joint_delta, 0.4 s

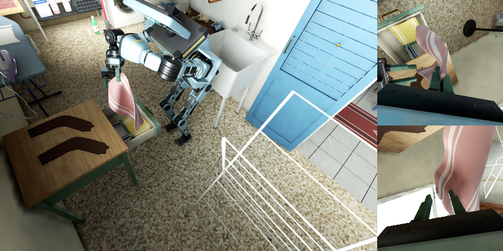R joints 76 32 -49 113 54 -34 -2, 569 2 1006, 53 84 -15, -85 51 -13, 41. L joints 146 16 -92 87 96 -106 33, 537 88 1108, 26 27 -93, 53 77 37, 4. Torso joints 376. Base. Camera 787 897 1806, -43 -41 -81, -78 62 10

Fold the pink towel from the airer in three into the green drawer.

R521432480429476503491500 L500500500500500500499499 B500500500
